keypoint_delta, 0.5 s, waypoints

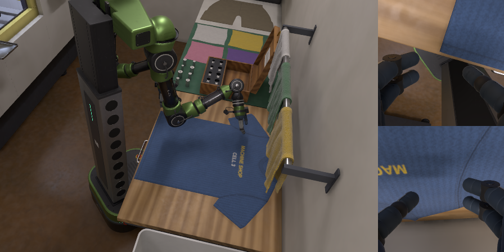R 402 1219 1216, 37 93 -6, 16 0 99, 49, tips 0 -34 146, 12 32 146, -12 32 147. L -48 1225 1391, 0 100 0, 1 0 -100, 49, tips 0 34 145, 12 -33 147, -12 -33 147. Base. Camera 2128, 6 71 70, 100 -9 0

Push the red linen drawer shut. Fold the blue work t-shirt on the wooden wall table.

R658532440443515501452515508t500500500i500500501m500500501 L500531407485499497515499504t500500500i500500500m500500500 B500500500
